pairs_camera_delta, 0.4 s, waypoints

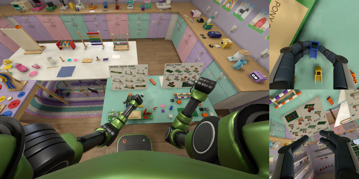R 440 -61 694, 1 -27 96, -96 -28 -7, 29, tips 0 -24 145, 12 23 146, -12 23 147. L -73 177 965, -29 63 72, -46 -75 47, 21, tips 0 19 146, 12 -18 146, -12 -18 147. Base. Head -2 58. Camera 1694, 0 -53 -85

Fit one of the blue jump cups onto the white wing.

R: position x=+0 y=+0 z=+0 grip=+1 thumb thumb_x=+0 thumb_y=+0 thumb_z=+0 index index_x=+0 index_y=-1 index_z=+0 middle middle_x=+0 middle_y=+0 middle_z=+0 | L: position x=+0 y=-2 z=-3 rotation rx=+0.1 ry=-0.2 rz=+0.0 grip=-19 thumb thumb_x=+0 thumb_y=-16 thumb_z=-6 index index_x=+0 index_y=+11 index_z=-4 middle middle_x=+0 middle_y=+12 middle_z=-4 | base forward=+0 left=+0 turn_left=+0.0 | head pan=-0.2 tilt=+0.0
